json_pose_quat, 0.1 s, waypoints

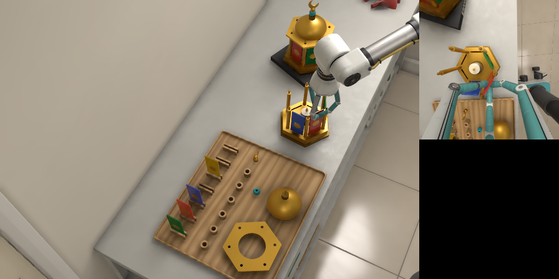R 433 -415 984, 5 -3 -100, -76 65 -5, 1, tips 0 -8 200, 4 4 199, -5 4 199. Base. Camera 268 535 2274, 28 -48 -83, -91 -40 -8
{"arm": {"position": [0.433, -0.415, 0.984], "rotation": [0.015, -0.418, 0.908, -0.023], "gripper": 0.001, "thumb": [0.000, -0.008, 0.200], "index": [0.004, 0.004, 0.199], "middle": [-0.005, 0.004, 0.199]}, "base": [0.000, 0.000, 0.000]}

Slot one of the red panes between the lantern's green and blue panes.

{"arm": {"position": [0.433, -0.415, 0.983], "rotation": [0.014, -0.418, 0.908, -0.020], "gripper": 0.003, "thumb": [0.000, 0.005, 0.196], "index": [-0.008, -0.005, 0.193], "middle": [0.008, -0.005, 0.193]}}
